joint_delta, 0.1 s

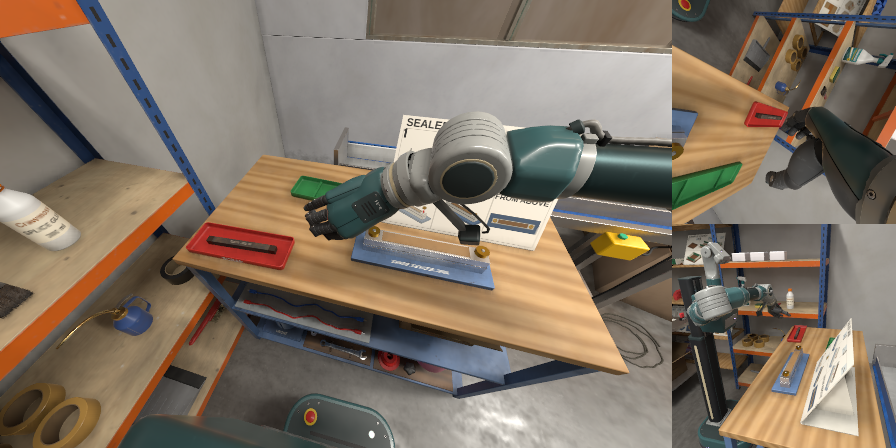R joints 116 44 -100 129 107 -37 -81, 414 69 230, 69 45 -57, -70 63 -35, 70, tips 15 4 124, 21 89 125, 4 89 126, -12 90 122, -28 91 109. Torso joints 599. Base. Camera 129 14 518, 65 14 -75, 21 -98 0

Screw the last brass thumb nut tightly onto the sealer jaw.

done
